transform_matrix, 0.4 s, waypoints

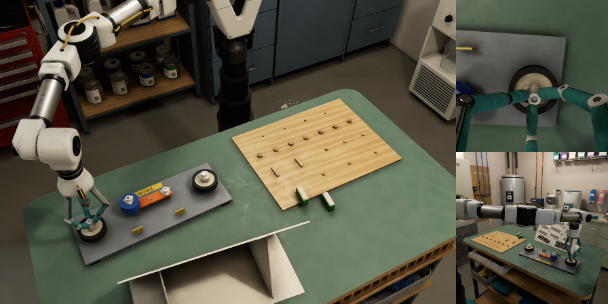R 505 -705 78, -1 -3 -100, -41 -91 3, 13, tips 0 -11 199, 13 8 200, -11 6 199. Base. Camera 1289 -651 1066, -62 29 -73, 45 89 -2
matrix: 0.910 -0.414 -0.006 0.505 -0.414 -0.910 -0.027 -0.705 0.006 0.027 -1.000 0.078; gripper: 0.013; thumb: 0.000 -0.011 0.199; index: 0.013 0.008 0.200; middle: -0.011 0.006 0.199
base: 0.000 0.000 0.000

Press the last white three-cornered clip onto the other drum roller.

matrix: 0.910 -0.414 -0.013 0.505 -0.414 -0.910 -0.028 -0.705 0.000 0.031 -1.000 0.080; gripper: 0.026; thumb: 0.000 -0.021 0.199; index: 0.020 0.012 0.199; middle: -0.018 0.011 0.199
base: 0.000 -0.001 0.000
